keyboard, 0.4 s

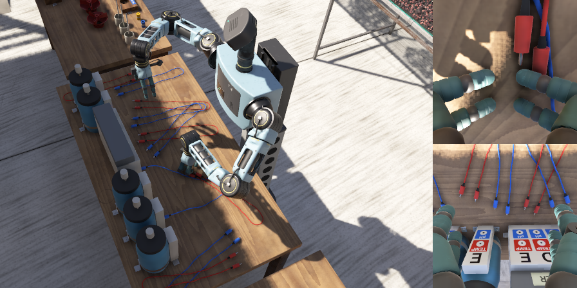R -257 1384 1353, 0 100 0, 44 0 -90, 112, tips 19 -66 131, 19 66 131, -19 66 131, -19 -66 131. L -42 1629 1071, 0 100 0, -51 0 -86, 20, tips 19 18 109, 19 -18 108, -19 -18 109, -19 18 109. Base. Camera 1626, 4 80 60, 100 -5 0

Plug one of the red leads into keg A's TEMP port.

L> a6 f2 s11
